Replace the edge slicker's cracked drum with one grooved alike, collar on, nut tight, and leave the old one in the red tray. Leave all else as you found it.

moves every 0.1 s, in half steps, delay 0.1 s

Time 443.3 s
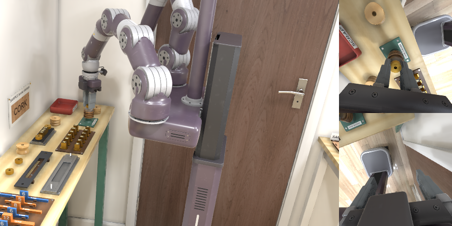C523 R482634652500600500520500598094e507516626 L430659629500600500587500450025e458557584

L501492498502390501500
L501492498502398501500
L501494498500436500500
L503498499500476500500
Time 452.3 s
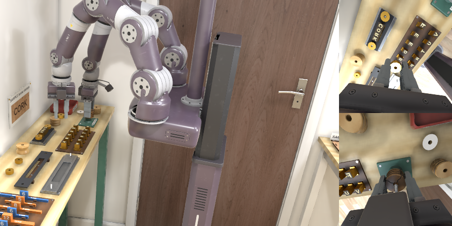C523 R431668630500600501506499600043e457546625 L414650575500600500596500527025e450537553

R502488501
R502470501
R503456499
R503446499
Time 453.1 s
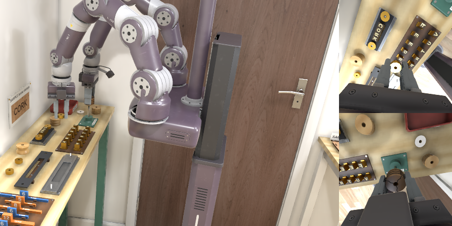C523 R430650630500600501506499600043e467533624 L414650575500600500596500527025e450537553

R465472530
R447500544
R437526555
R433540560
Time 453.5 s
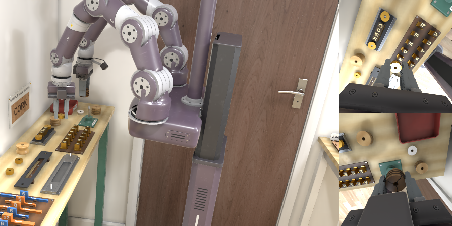C523 R420649639501600500506500600043e462537629 L414650575500600500596500527025e450537553

R433548560
R433550558
R434548556
R439546554
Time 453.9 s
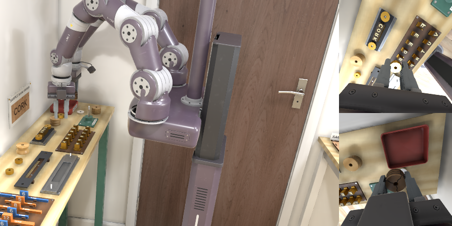C523 R405659652501600500506500600043e451552637 L414650575500600500596500527025e450537553

R449538545
R463526531
R478514518
hold
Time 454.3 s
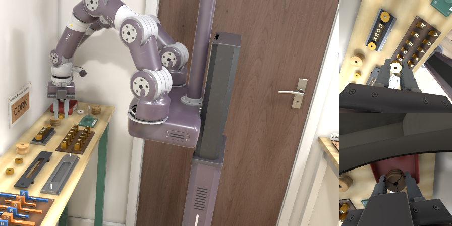C523 R397666660501600500506500600043e446563641 L414650575500600500596500527025e450537553

hold
hold
hold
R501516498
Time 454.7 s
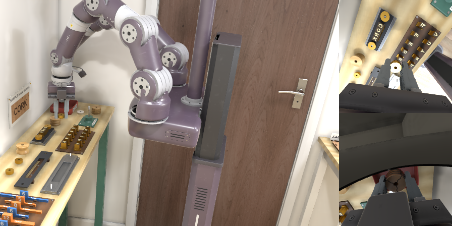C523 R396666660500600500506500600043e446563642 L414650575500600500596500527025e450537553

R501532498
R500534500499500502500
R503530499
R503522499
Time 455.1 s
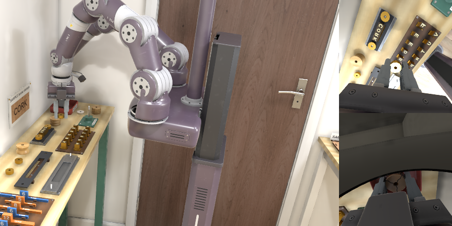C523 R396673660500600500506500600043e444568642 L414650575500600500596500527025e450537553

R503514499
R503506499
hold
hold
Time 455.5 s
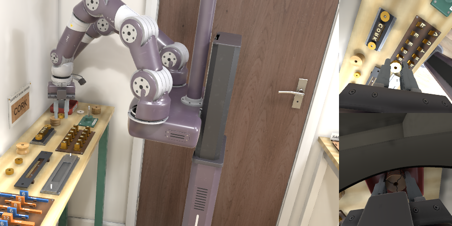C523 R396675660500600500506500600043e444569642 L414650575500600500596500527025e450537553

R500498500500500500500
hold
R503498499
hold
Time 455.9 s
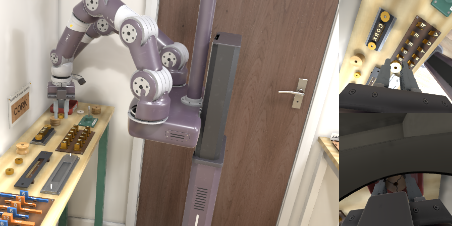C523 R396675660500600500506500600043e444569642 L414650575500600500596500527025e450537553

R503498497500500500516
hold
hold
hold
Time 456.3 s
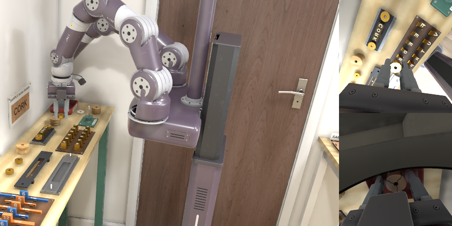C523 R396675660500600500506500600059e444569642 L414650575500600500596500527025e450537553

hold
R503482499
R505464498
R511444498
R524436498
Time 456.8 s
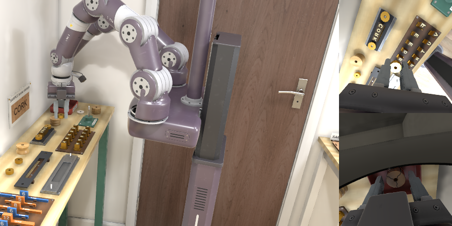C523 R397668660499600500506500600059e446564642 L414650575500600500596500527025e450537553

R548446499
R575466498
R594490499
R601508497
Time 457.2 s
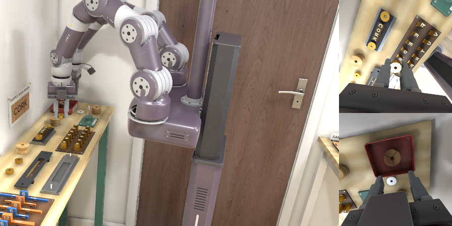C523 R411661660499600500506500600059e454551642 L414650575500600500596500527025e450537553

R601516497
R597516498
R577512499
R554508499501502498500
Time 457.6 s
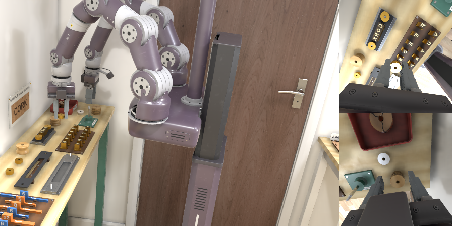C523 R431664659499600500506500600059e461546644 L414650575500600500596500527025e450537553

R529504498
R511500498
hold
hold
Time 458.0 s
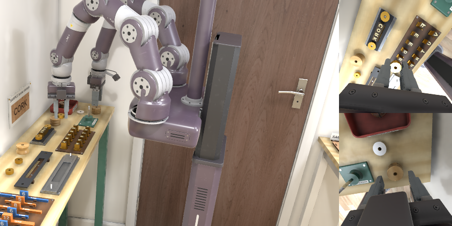C523 R434665659500600500507500600059e462545644 L414650575500600500596500527025e450537553

R501512498
R501526498
R501532498
R503532499500498500500
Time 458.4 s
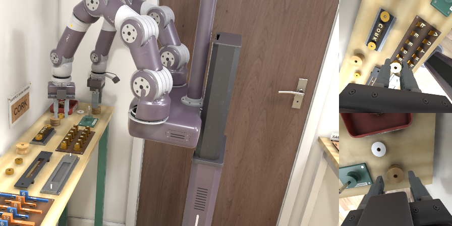C523 R434670659500600500507500600059e460549645 L414650575500600500596500527025e450537553

R503530499
R503526499500500500500
R501514498
R501502498
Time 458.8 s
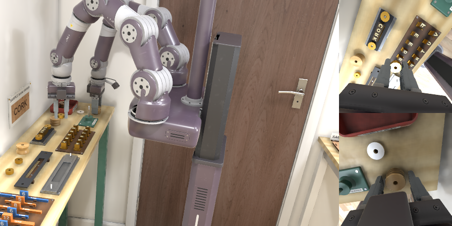C523 R434675659500600500506500600059e458554646 L414650575500600500596500527025e450537553

hold
hold
R503498499500500500475
hold
hold
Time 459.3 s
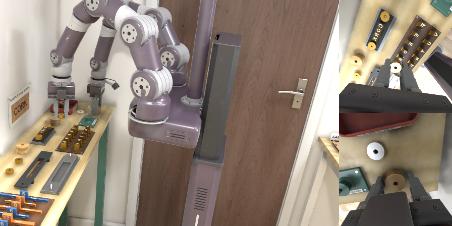C523 R434675659500600500506500600042e458554646 L414650575500600500596500527025e450537553

R501498498
R501488498
R501472498
R500450494
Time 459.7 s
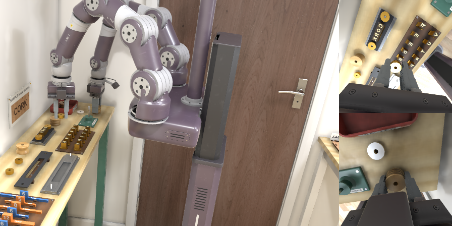C523 R434673659500600500506500600042e459551646 L414650575500600500596500527025e450537553

R500430487
R499422470
R496428447
R492442429
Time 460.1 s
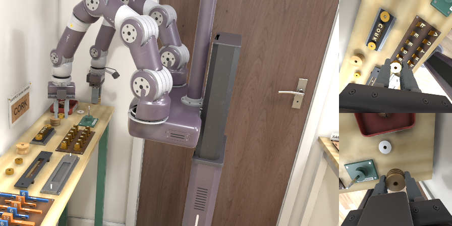C523 R433658653500600501506499600042e465540639 L414650575500600500596500527025e450537553

R491456416
R491470411
R493482416
R496496432
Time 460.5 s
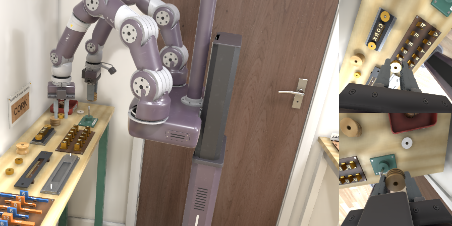C523 R431651636500600501506499600042e467534627 L414650575500600500596500527025e450537553

R497510456
R500514478
R501508492
hold
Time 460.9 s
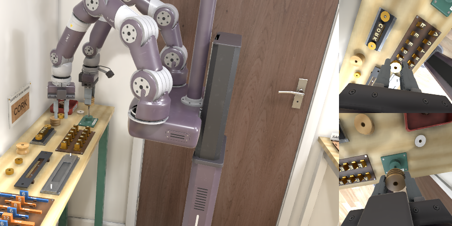C523 R431653630500600500506500600042e465536624 L414650575500600500596500527025e450537553

R503498499
hold
R501500498
R502506501
R502510501499502502500
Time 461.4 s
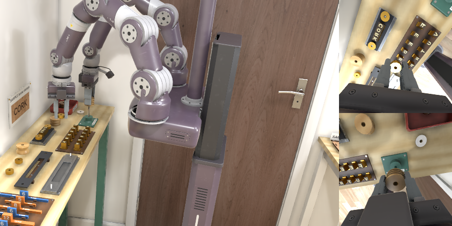C523 R431654630500600500506500600042e465536624 L414650575500600500596500527025e450537553

R503510499499506502500
R503508499500508500500
R503508499502508501500
R501510498502510501500
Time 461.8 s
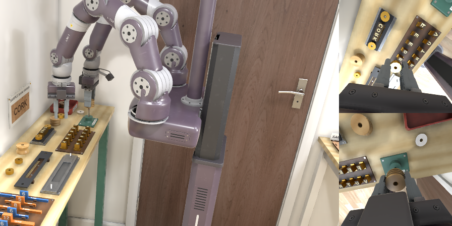C523 R431656630500600500511500599042e463538625 L414650575500600500596500527025e450537553

R501510498500510500500
R502508501500516500500
R502504501499526502500
R503502499499534502500
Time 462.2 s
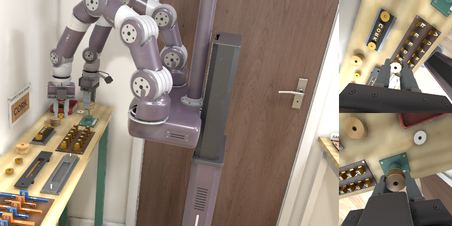C523 R431659630500600500524500597042e462539625 L414650575500600500596500527025e450537553

R503502499500536500500
R501504498500536500500
R501504498500538500500
R503504499500532500500
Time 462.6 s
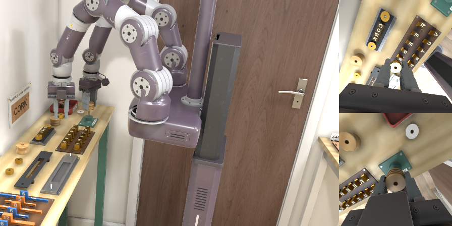C523 R431660630500600501550499586042e461540625 L414650575500600500596500527025e450537553

R503506499500522500500
R500508500500514500500
R500508500500508500500
R503510499
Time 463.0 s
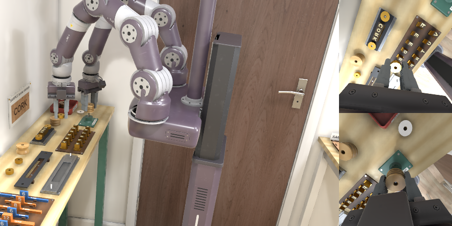C523 R431662630500600501560499580042e460541625 L414650575500600500596500527025e450537553

R503510499
R503508499
R503508499
R503508499
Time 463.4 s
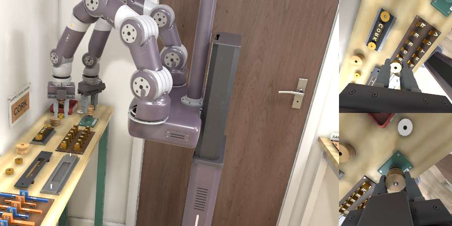C523 R431664630500600501561499580042e459543625 L414650575500600500596500527025e450537553

R500510500
R500510500
R503508499
R503508499499502502500
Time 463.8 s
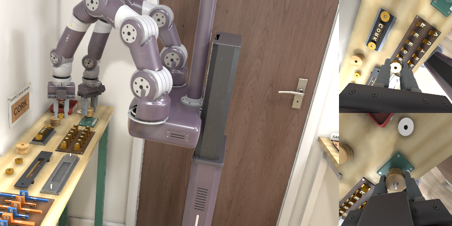C523 R431666630500600501561499580042e458545625 L414650575500600500596500527025e450537553

R503510499
R503508499500500500500
hold
hold
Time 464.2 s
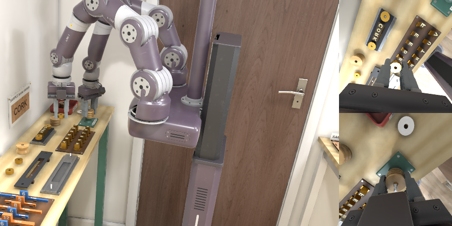C523 R431668630500600501561500579042e457546625 L414650575500600500596500527025e450537553

R503498499
hold
hold
hold
R500498500500500500510
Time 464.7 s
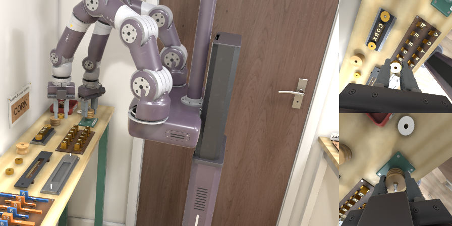C523 R431668630500600500561500579042e457546625 L414650575500600500596500527025e450537553

R500498500500500500508
hold
R503498499
R503492499
